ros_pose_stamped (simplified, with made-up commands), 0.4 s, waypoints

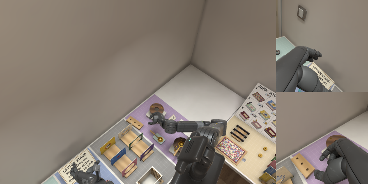R 376 -364 938, 61 20 -77, 31 -95 0, 14, tips 15 26 125, 16 67 125, 6 43 75, -10 40 66, -21 39 60. L 469 160 1199, 46 -69 -55, -79 -60 9, 96, tips 15 12 123, 21 -106 124, 4 -106 125, -13 -107 122, -28 -104 102. Base. Camera 40 435 2336, 30 -55 -78, -87 -49 1
right_pose: {position: {x: 0.3764, y: -0.3644, z: 0.9379}, orientation: {x: -0.930, y: -0.148, z: -0.334, w: 0.052}}
right_gripper: {position: 0.0136}
right_thumb: {thumb_x: 0.0152, thumb_y: 0.0264, thumb_z: 0.1246}
right_index: {index_x: 0.0155, index_y: 0.0665, index_z: 0.1251}
right_middle: {middle_x: 0.0063, middle_y: 0.0435, middle_z: 0.0746}
right_ring: {ring_x: -0.0098, ring_y: 0.0401, ring_z: 0.0662}
right_little: {little_x: -0.0210, little_y: 0.0387, little_z: 0.0598}
left_pose: {position: {x: 0.4691, y: 0.1598, z: 1.1993}, orientation: {x: 0.798, y: -0.372, z: 0.405, w: 0.246}}
left_gripper: {position: 0.0960}
left_thumb: {thumb_x: 0.0150, thumb_y: 0.0120, thumb_z: 0.1231}
left_index: {index_x: 0.0211, index_y: -0.1056, index_z: 0.1242}
left_middle: {middle_x: 0.0040, middle_y: -0.1062, middle_z: 0.1253}
left_ring: {ring_x: -0.0126, ring_y: -0.1069, ring_z: 0.1215}
left_little: {little_x: -0.0282, little_y: -0.1044, little_z: 0.1022}
base: {forward: 0.0000, left: 0.0000, turn_left: 0.000}

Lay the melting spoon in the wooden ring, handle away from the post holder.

right_pose: {position: {x: 0.3722, y: -0.3643, z: 0.9260}, orientation: {x: -0.846, y: -0.359, z: -0.375, w: 0.123}}
right_thumb: {thumb_x: 0.0154, thumb_y: 0.0272, thumb_z: 0.1249}
right_index: {index_x: 0.0154, index_y: 0.0668, index_z: 0.1250}
right_middle: {middle_x: 0.0062, middle_y: 0.0434, middle_z: 0.0747}
right_ring: {ring_x: -0.0107, ring_y: 0.0402, ring_z: 0.0658}
right_little: {little_x: -0.0215, little_y: 0.0392, little_z: 0.0591}
left_pose: {position: {x: 0.4687, y: 0.1594, z: 1.1995}, orientation: {x: 0.799, y: -0.372, z: 0.404, w: 0.246}}
